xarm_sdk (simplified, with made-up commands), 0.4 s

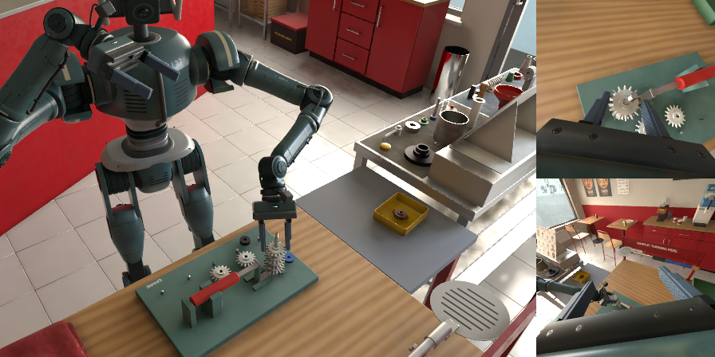R 438 -87 587, 69 62 -37, 70 -70 14, 110. L 535 151 114, 57 -24 -79, -37 -93 1, 54. Base. Camera 1228 -327 977, -67 43 -61, 50 86 5
right.set_servo_cartesian([438.5, -87.0, 587.3, 158.7, -66.8, 64.6])
right.set_gripper_position(850)
left.set_servo_cartesian([535.5, 150.6, 113.6, 179.2, -38.1, -21.4])
left.set_gripper_position(417)
base.move(0.0, 0.0, 0.0)

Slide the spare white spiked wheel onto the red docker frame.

right.set_servo_cartesian([438.5, -87.1, 587.1, 158.7, -66.8, 64.7])
left.set_servo_cartesian([535.2, 150.7, 103.5, 179.2, -38.1, -21.3])
left.set_gripper_position(372)
